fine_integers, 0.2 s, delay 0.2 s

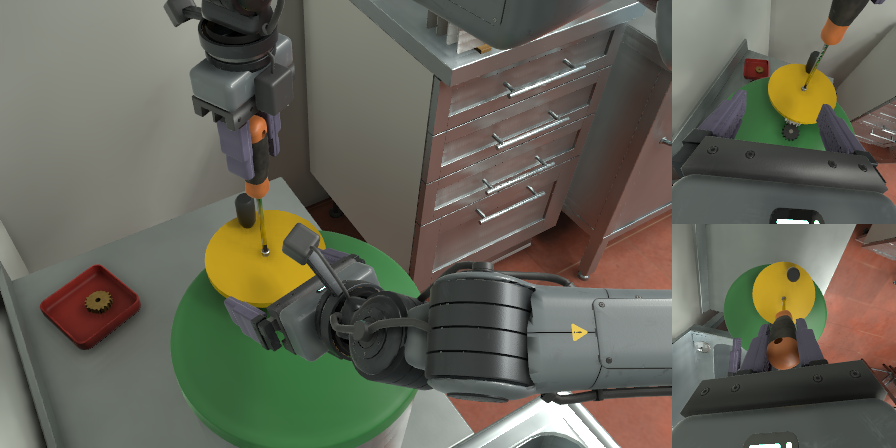R 357 33 450, 0 -1 -100, -95 -31 1, 33. L 398 126 353, 2 -86 -52, -100 -3 1, 94. Base. Camera 619 501 920, -42 -53 -74, -78 62 0
35744,3310,45006,25374,-18364,30,3277,39846,12599,35295,16215,-15743,9108,9400,0,0,0

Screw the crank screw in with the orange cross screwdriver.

35736,3331,44999,15839,-27093,39,147,39843,12619,35329,16215,-15746,9109,9400,0,18,0
